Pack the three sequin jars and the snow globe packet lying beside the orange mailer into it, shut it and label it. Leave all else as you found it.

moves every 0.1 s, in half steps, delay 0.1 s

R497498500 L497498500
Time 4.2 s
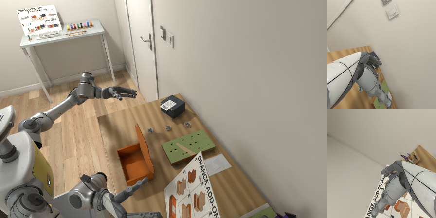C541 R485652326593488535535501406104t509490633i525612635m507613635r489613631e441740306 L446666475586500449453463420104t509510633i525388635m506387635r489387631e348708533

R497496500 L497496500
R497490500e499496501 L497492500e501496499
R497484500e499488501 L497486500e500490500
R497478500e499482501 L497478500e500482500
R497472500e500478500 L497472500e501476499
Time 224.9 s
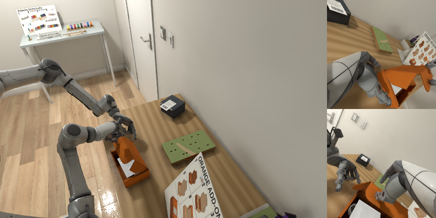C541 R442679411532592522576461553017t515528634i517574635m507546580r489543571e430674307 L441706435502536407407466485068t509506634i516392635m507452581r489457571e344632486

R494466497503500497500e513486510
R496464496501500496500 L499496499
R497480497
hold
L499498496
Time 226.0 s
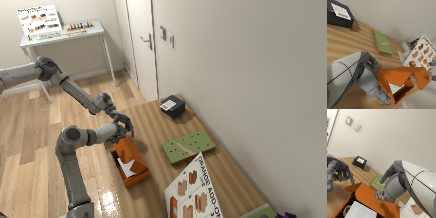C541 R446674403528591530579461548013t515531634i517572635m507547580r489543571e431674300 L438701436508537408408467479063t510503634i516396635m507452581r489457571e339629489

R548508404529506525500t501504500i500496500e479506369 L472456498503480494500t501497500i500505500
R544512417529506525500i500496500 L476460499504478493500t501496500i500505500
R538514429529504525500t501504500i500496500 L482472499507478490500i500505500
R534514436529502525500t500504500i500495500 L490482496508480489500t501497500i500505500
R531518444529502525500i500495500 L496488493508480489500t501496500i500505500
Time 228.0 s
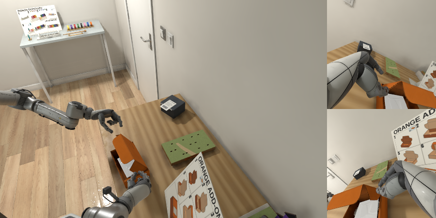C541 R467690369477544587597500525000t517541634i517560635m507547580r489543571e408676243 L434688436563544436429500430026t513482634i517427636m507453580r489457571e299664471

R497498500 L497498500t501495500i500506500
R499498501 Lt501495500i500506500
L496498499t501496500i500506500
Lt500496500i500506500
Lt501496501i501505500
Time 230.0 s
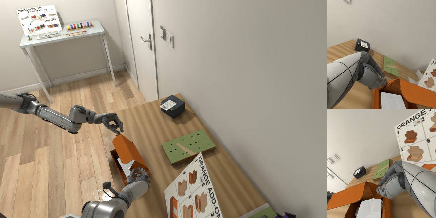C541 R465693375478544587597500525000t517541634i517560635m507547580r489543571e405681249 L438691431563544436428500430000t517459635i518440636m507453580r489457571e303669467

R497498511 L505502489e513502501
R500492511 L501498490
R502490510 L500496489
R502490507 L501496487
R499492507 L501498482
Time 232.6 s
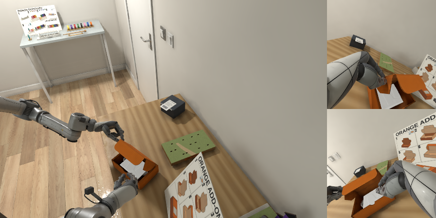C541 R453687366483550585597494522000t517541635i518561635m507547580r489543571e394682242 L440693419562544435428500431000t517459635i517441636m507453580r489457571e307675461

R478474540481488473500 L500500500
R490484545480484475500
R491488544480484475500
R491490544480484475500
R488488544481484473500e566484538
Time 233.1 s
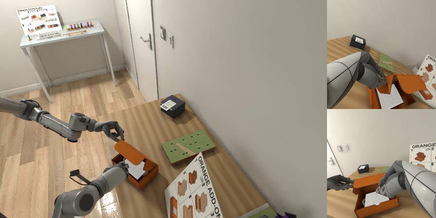C541 R447682376490567573591476534000t517541635i518561635m507547580r489543571e403683250 L441693419562544435428500431000t517459635i517441636m507453580r489457571e308675461

R490488545481484473500
R491488544480484475500
R491488544480486475500
R490488545480486475500
R490490545480484475500
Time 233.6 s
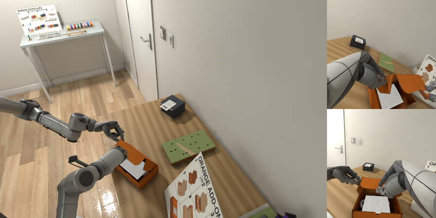C541 R445680388499581558577464552000t517541635i518561635m507547580r489543571e419679262 L440693419562544435428500431000t517459635i517441636m507453580r489457571e308676461

R490490545480484475500
R491490544481484473500
R490490543481486473500e549470556
R490490543481486476500e545468557
R492490537483488481500e536472552
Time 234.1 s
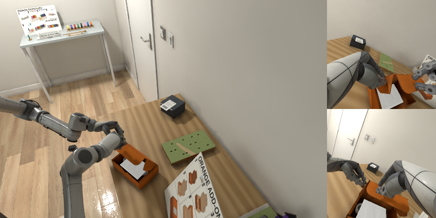C541 R443678400513589543559458569000t517541635i518561635m507547580r489543571e432673277 L440693419562544435428500431000t517459635i517441636m507453580r489457571e307676461

R493492527487490485500
R493494516493494490500
R496496504
hold
hold
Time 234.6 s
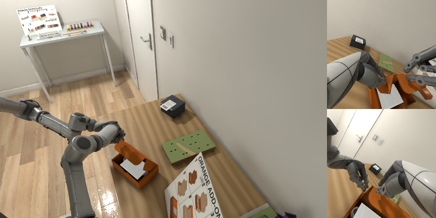C541 R442677406522591535549459577000t517541635i518561635m507547580r489543571e438668287 L440693419562544435428500431000t517459635i517441636m507453580r489457571e307675461

hold
Rt500499499 L493498504i500499500
Rt499496499i499504500 L485498510t499504500i499496500
Rt499492499i499508500 L473502519t499507500i499492500e475488512
Rt498490500i498511500 L467504526t499510500i499490500e468484513
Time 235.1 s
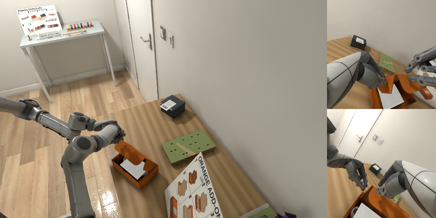C541 R443677406521591535549459577000t517540634i518561635m507547580r489543571e438668287 L439693420562544435428500431000t517459635i517440636m507453580r489457571e306675462

Rt498490500i499510500 L474506522497502503500t498511500i499489500
L483510514494504506500t498511499i499488500
L492512509492504506500t498511499i499488500
Rt500499500 L496514507492504506500t498511500i500488500
L500516506490506510500t498511500i500489500
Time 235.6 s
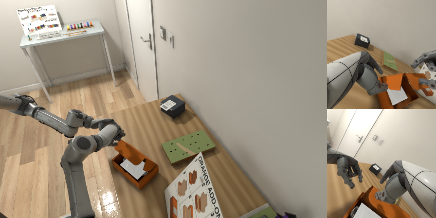C541 R443677406522591535549459577017t515528634i516573635m507547580r489543571e438668287 L433696426560543432427495432021t514475634i516423636m507453580r489457571e300670466

L504518501488508513500t498511500i500489500
L507520498488508513500t498511500i500489500
L510520498487508510500t498511500i500489500
L508518500487508510500t498511500i500490500
L507516498488508513500t498511500i500490500
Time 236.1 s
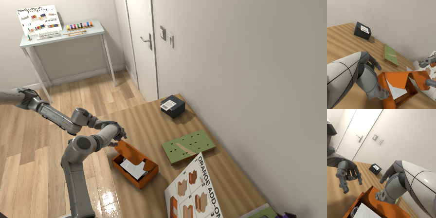C541 R443677406522591535549459577017t515527634i516573635m507547580r489543571e438668287 L434701426551540424424480439047t511493634i516405636m507453580r489457571e306664472

L504514499490506510500t498510500i500490500
L504510499493506507500
L504508499494504506500
L506508497496504507500
L512508487
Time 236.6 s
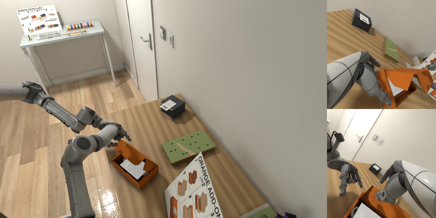C541 R443677406522591535549459577017t515527634i516573635m507547580r489543571e438668287 L436705426543536417422468445067t509506634i516391635m507453580r489457571e312658477

L522508477
L525508471500500500500
L526508470
L522506471
L516504474
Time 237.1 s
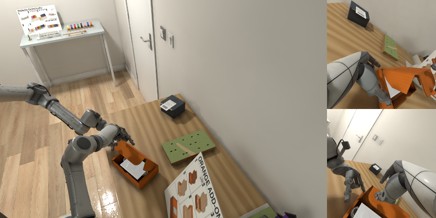C541 R443677406522591535549459577017t515527634i516573635m507547580r489543571e438668287 L442708421542536416422466447067t509506634i516391635m507453580r489457571e320660476

L508502486
hold
hold
R501514499 L496498493
R504526499499498499500 L496498490
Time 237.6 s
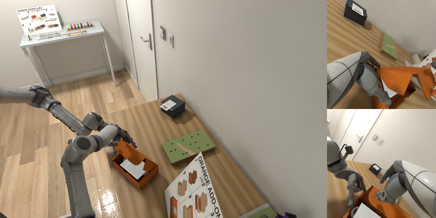C541 R443677406522591535549459577017t515527634i516573635m507547580r489543571e438668287 L444709418542536416422466447067t509506634i516391635m507453580r489457571e322663474

R506526500496498501500 L497498492
R506522503494500503500
R506520506492500506500
R507518507487500507500
R506514508480500512500
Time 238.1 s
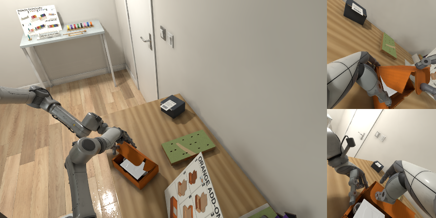C541 R444684407519593531549464579016t515528634i516573635m507547580r489543571e438669287 L444709417542536417422466447067t509506634i516391635m507453580r489457571e322663473

R506512508473500516500e536460543
R504510507469500520500e538454547
R503508506469500520500e532456550
R504508507468500519500e526458550
R503510503472500518500t500500501e519466546
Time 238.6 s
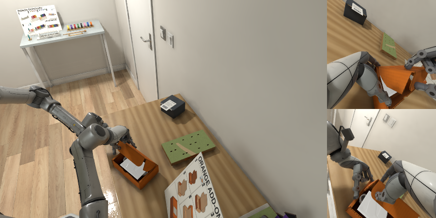C541 R445688408504600507552492585017t515528634i516574635m507547580r489543571e446659298 L444709417542536417422466447067t509506634i516391635m507453580r489457571e322663473

R496512493492500506500t500504500i500497500e503494508
R488516483511500491500t501508499i501493499m500500497r500501498
R484522476522500485500t501508498r500500497
R485524478525500485500t501509498i501493499m500500496r500500497
R487522485t500506499m500500497r500500497
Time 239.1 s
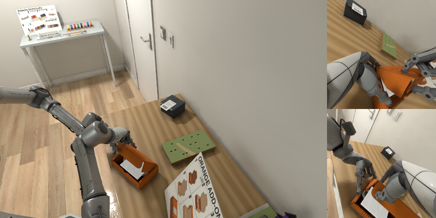C541 R444691407503600504553495585015t515529634i516574635m507547578r489544570e445660297 L444709417542536416422466447067t509506634i516391635m507453580r489457571e322663473

R493518490504500499500i501492499m500500497r500500497
Rt500502499m500500497r500500497
Rt500501500i501491499m500500497r500501497
Rt499500500i501493499 L500498497
Rt500501500i501491499
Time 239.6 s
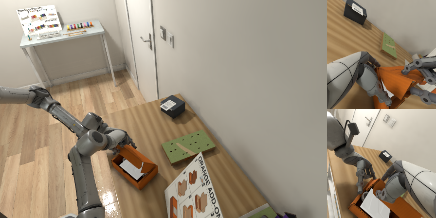C541 R443691406507599512552486584014t516532633i516577636m507547573r489544564e442664293 L444709417542536416422466447067t509506634i516391635m507453580r489457571e322663473

R494520492503500497500
R493524490508500494500t500503499i502489498
R493526487508500494500t500503499m500501499r500501499
R493528487508500494500t500503499m500501498
R494518492513500493500t500506499i500494499m500500499
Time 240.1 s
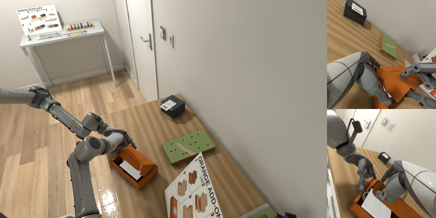C541 R442694405511598518552479583014t515530634i517572635m507548571r489545563e439667290 L444709417542536417422466447067t509506634i516391635m507453580r489457571e322663473

R494514492513500493500m500500501r500500501
R494516492513500493500i500497500
R496516493511500491500t501506499m500500501
R496514493510500493500
Rt500503499i500498500r500500499
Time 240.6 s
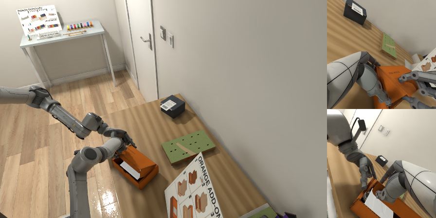C541 R441698404518594528550467580013t515531634i516572635m507548572r489546564e433673283 L444709417542536417422466447067t509506634i516391635m507453580r489457571e322663473

Rt501502499i500499500r500499500
Rt501501500m500500502r500499501
Rt501501500m500500503r500499503
Ri500499500m500500503
Rt501501500m500500503r500500503
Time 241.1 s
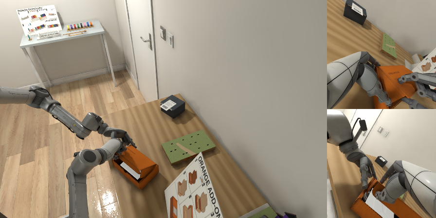C541 R441698404519594530550465579016t515528634i516573635m507547574r489544566e431675282 L444709417542536417422466447067t509506634i516391635m507453580r489457571e322663473

Ri500500501
Rm500500502r500500502
Rm500500502 Li500501500
R499502499501500499500r500499501
R499508496507500496500m500500502r500499501
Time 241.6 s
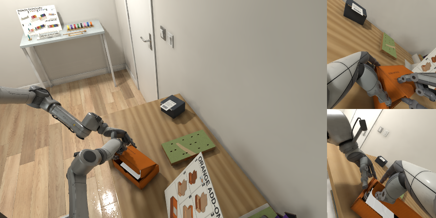C541 R441698404519594529550465579017t515528634i516574636m507547577r489544568e431675282 L444709417542536417422466447067t509506634i516391635m507453580r489457571e322663473

R496516493514500491500e475518476
R493526487521500487500r500500501e450534463
R488532483528498482500e421548455 Li500502501
R488528486521498487500t500501500i500499499
hold
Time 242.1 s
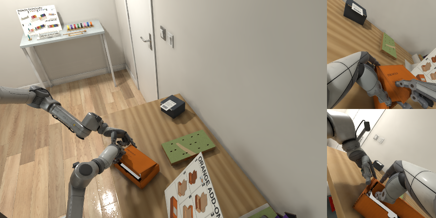C541 R440704402527586544545448573018t515527634i516575636m507547578r489544570e420682275 L444709417542536417422466447068t509506634i516390635m507453580r489457571e322663473

R499504499503500497500 Li500504501
Rt501503499
Rt502509498i501493499m500500499r500500499
Rt502511498i501492499m500500497r500500497
hold
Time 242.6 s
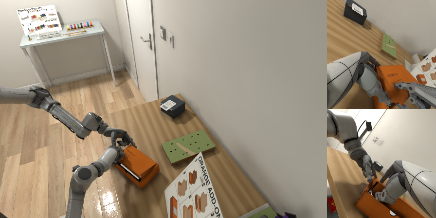C541 R440705402529584546544446572017t515528634i516575635m507547578r489544569e416684273 L444709417542536417422466447067t509506634i516391635m507453580r489457571e322663473

R497498497500500500500t501507499i500494499
R498498493492500506500t500501500i500498500m500500501r500500501 Li500503501
R498498490480500512500t500498500i500501500m500500502r500500502
R497500489476500516500
R496502487479500513500t500498500i501500500
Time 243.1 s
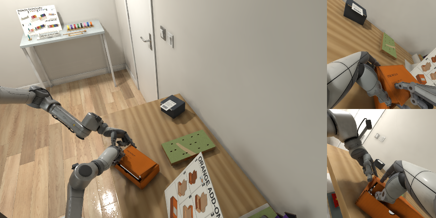C541 R439704400524589539547455576020t515527634i516578636m507547577r489544569e420681274 L444709417542536417422466447067t509506634i516392636m507453580r489457571e322663473

R493506487487500507500
R491510486497500500500t500498499i500499499
R493518487508500494500t499494500i500503499m500500501r500500501 Li500499499
R494524492515500490500t498489500i500507499m500500502 Li500498499
R497528494517500491500t498486500i500509499r500500502e454524478
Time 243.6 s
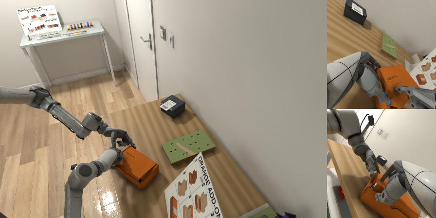C541 R438707397522591536548458577026t514523634i516583635m507547578r489544569e422680273 L444709417542536417422466447065t509506634i516395636m507453580r489457571e322663473

R497528497514500491500t499492500i500508500
R499526499513500493500i500506500m499500501
R497524497513500493500
R497518497t500501500 Li500495499
Ri500499501
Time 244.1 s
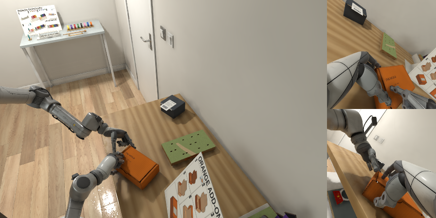C541 R437714397529584546545446571042t512513634i516593635m506547580r489544571e410686268 L444709417542536417422466447065t509506634i516396637m507453580r489457571e322663473

Ri500497501
Ri500496501
Ri500495500
Ri501495500
Ri501495500
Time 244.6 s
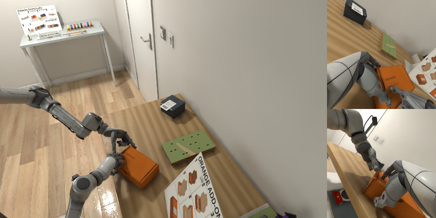C541 R438714397529584547544445571040t512513634i516592635m506547580r489544571e408687268 L444709417542536417422466447067t509506634i516393636m507453580r489457571e322663473

Ri501494500
R499500499 L493494504
R499494499i500494500 L478486520500496500500
R499490499i500493500 L465474536500494500500
R497486500 L458460543500494500500e460460530
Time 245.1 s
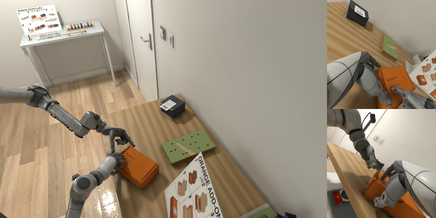C541 R438713397529584546545445571038t512513634i516589635m506547580r489544571e408687268 L441707420543536417424466445067t509506634i516393636m507453580r489457571e319662474

R497486503 L457450545
R500490511i500501500 L460442545
R503494520500502500500i500503500 L465444539
R505498524500508500500i500504500 L474456527
R505498524501514499500 L482472516
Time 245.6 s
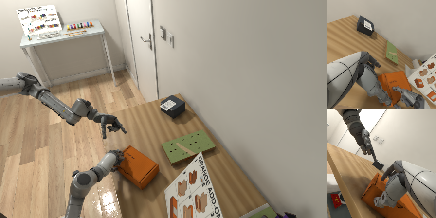C541 R438711401529584546545446571037t512513634i516587635m506547580r489544571e410687271 L431694432545536418425466443067t509506634i516393636m507453580r489457571e308648483

R508498524501516499500i500501500e484514543 L492486506
R509498522500516500500
R510498524500518500500
R512498522500518500500
R512498522500518500500
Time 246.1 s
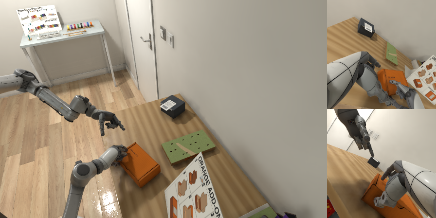C541 R441711408536584541556445563039t512513634i516588635m506547580r489544571e406691282 L429691434545536418425466444067t509506634i516393636m507453580r489457571e306644485

R512498520501516499500
R512496517501516499500
R506494511500512500500
R489484500499506499500
R480470489
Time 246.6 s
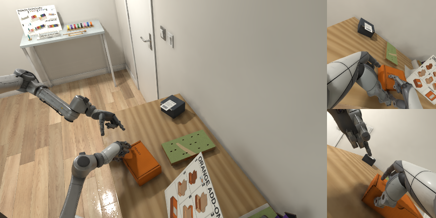C541 R444710412541584536563445555039t512513634i516588635m506547580r489544571e401693293 L429691434545536418425466444067t509506634i516393636m507453580r489457571e306644485

R481448488e507498501
R487438490e516494507
R491444495e513496510
R494460497e509496511
R497480497
